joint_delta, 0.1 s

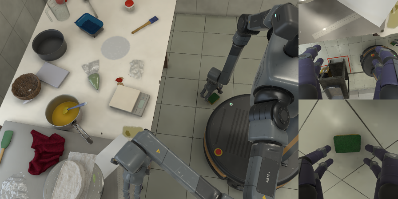R joints 31 36 -116 61 41 -22 15, 338 -319 51, 0 0 -100, 54 84 0, 96, tips 22 -58 176, 22 57 176, -22 57 176, -22 -58 176. L joints -47 78 63 119 90 -107 110, 462 543 804, 0 0 -100, 0 -100 0, 151, tips 22 88 176, 22 -88 176, -22 -88 176, -22 88 176. Torso joints 373. Camera 230 742 1952, 24 -41 -88, -93 -34 -10

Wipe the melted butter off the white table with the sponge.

R488513528515487486544499t500499500i500500500m500500500r500500500
